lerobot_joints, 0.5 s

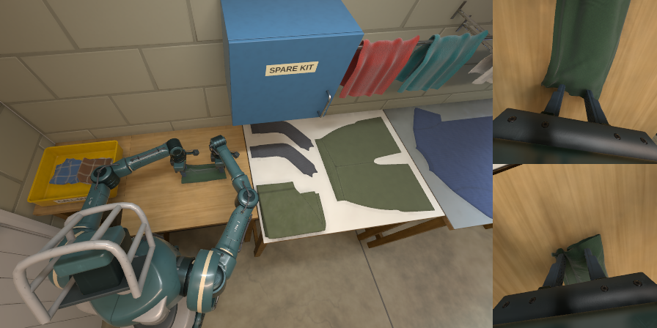R joints 80 17 -77 55 -101 96 -65, 585 -134 34, -7 -1 -100, -97 -22 7, 36. L joints 84 14 -86 69 87 -92 -23, 531 54 35, -8 -1 -100, -97 -23 8, 38. Torso joints 321. Base. Camera 42 -324 1080, 49 5 -87, 14 -99 2
{"right_j1.pos": 80.5, "right_j2.pos": 16.7, "right_j3.pos": -77.2, "right_j4.pos": 55.5, "right_j5.pos": -101.2, "right_j6.pos": 96.4, "right_j7.pos": -65.2, "right_grip.pos": 33, "left_j1.pos": 83.8, "left_j2.pos": 14.4, "left_j3.pos": -86.1, "left_j4.pos": 68.6, "left_j5.pos": 87.3, "left_j6.pos": -92.1, "left_j7.pos": -22.9, "left_grip.pos": 34, "t1.pos": 321.2, "forward.pos": 0.0, "left.pos": 0.0, "turn_left.pos": 0.0}

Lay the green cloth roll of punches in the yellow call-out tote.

{"right_j1.pos": 79.2, "right_j2.pos": 15.6, "right_j3.pos": -77.9, "right_j4.pos": 53.6, "right_j5.pos": -101.9, "right_j6.pos": 94.4, "right_j7.pos": -66.0, "right_grip.pos": 33, "left_j1.pos": 82.1, "left_j2.pos": 14.2, "left_j3.pos": -86.6, "left_j4.pos": 68.0, "left_j5.pos": 86.1, "left_j6.pos": -90.5, "left_j7.pos": -23.3, "left_grip.pos": 34, "t1.pos": 321.2, "forward.pos": 0.0, "left.pos": 0.0, "turn_left.pos": 0.0}
